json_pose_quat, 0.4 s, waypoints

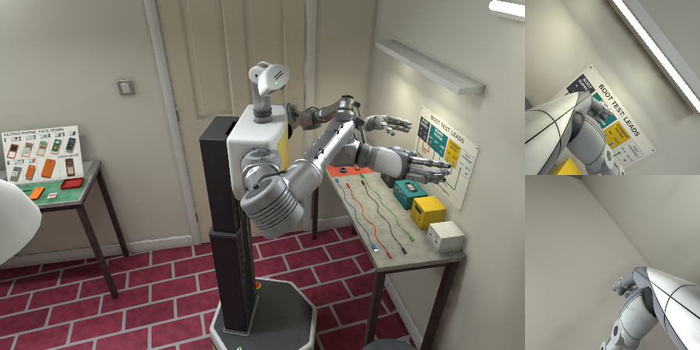R 552 -278 1398, 89 42 -19, 44 -89 12, 104, tips 9 -10 133, 25 112 135, 7 113 135, -11 113 131. L 564 274 1231, 80 -60 -7, -59 -80 10, 104, tips 9 10 133, 25 -112 135, 6 -113 135, -11 -113 131. Base. Camera 323 -1168 1894, -20 82 -53, 98 20 -5
{"right": {"position": [0.552, -0.278, 1.398], "rotation": [0.101, -0.743, -0.214, -0.626], "gripper": 0.104, "thumb": [0.009, -0.010, 0.133], "index": [0.025, 0.112, 0.135], "middle": [0.007, 0.113, 0.135], "ring": [-0.011, 0.113, 0.131]}, "left": {"position": [0.564, 0.274, 1.231], "rotation": [0.249, 0.706, -0.196, 0.633], "gripper": 0.104, "thumb": [0.009, 0.010, 0.133], "index": [0.025, -0.112, 0.135], "middle": [0.006, -0.113, 0.135], "ring": [-0.011, -0.113, 0.131]}, "base": [0.000, 0.000, 0.000]}

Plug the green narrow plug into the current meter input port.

{"right": {"position": [0.552, -0.277, 1.398], "rotation": [0.101, -0.742, -0.214, -0.627]}, "base": [0.006, 0.010, -0.132]}
